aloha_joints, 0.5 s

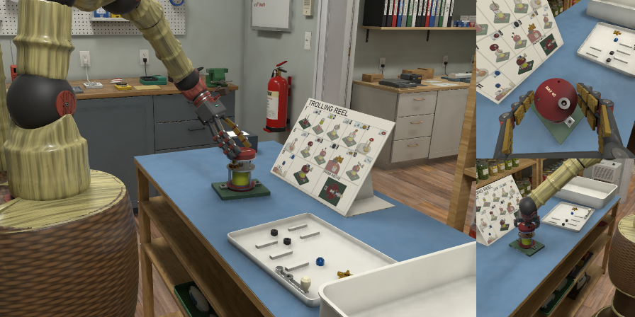R joints -35 11 68 53 129 -62 123, 635 187 147, 37 -58 -73, -84 -54 0, 91. Torso joints 266. Camera -143 -969 553, 53 79 -30, 84 -55 2
[-0.605, 0.192, 1.185, 0.930, 2.247, -1.078, 2.150, 0.69, 0.266]

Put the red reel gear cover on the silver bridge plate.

[-0.603, 0.202, 1.187, 0.926, 2.243, -1.072, 2.157, 0.64, 0.266]
